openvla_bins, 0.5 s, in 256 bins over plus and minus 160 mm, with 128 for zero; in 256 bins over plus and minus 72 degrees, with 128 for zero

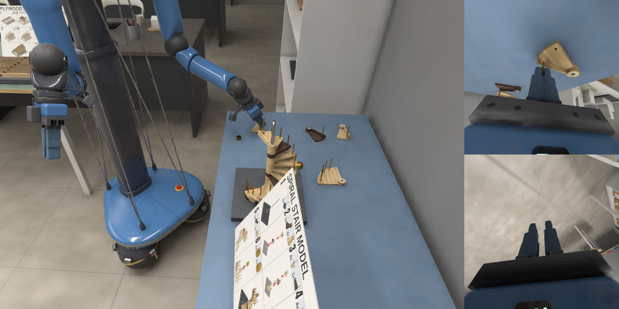R -445 -3 777, -7 98 17, 72 17 -67, 16. L 128 -135 1368, 48 55 68, -33 -60 73, 3. Base. Camera 1544, -2 -77 -64

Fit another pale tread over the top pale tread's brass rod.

128 128 128 128 128 128 43 128 107 111 128 128 128 0 128 128 128
